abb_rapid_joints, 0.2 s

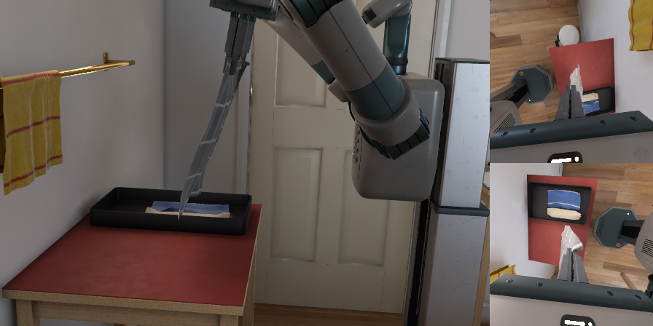R joints 130 8 -79 96 122 -101 4, 433 60 466, 16 0 -99, -99 0 -16, 2. L joints 143 44 -95 113 128 -101 -19, 433 217 466, 16 0 -99, 99 0 16, 2. Torso joints 625. Base. Camera 275 1408 539, 10 -97 -23, -99 -11 3
T_ROB_R: MoveAbsJ [130.2,8.4,-78.7,95.9,122.4,-100.8,4.0], vmax, fine, tool0;
T_ROB_R: g_MoveTo 2.4;
T_ROB_L: MoveAbsJ [142.5,44.4,-94.8,113.3,128.3,-101.0,-18.8], vmax, fine, tool0;
T_ROB_L: g_MoveTo 1.9;
Set_torso [625.3];
Set_base [0.0,0.0,0.0];

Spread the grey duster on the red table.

T_ROB_R: MoveAbsJ [128.7,8.2,-78.7,99.7,124.4,-98.5,7.6], vmax, fine, tool0;
T_ROB_R: g_MoveTo 0.2;
T_ROB_L: MoveAbsJ [142.3,46.0,-96.1,117.4,130.8,-99.5,-17.0], vmax, fine, tool0;
T_ROB_L: g_MoveTo 0.0;
Set_base [0.0,-0.1,0.0];
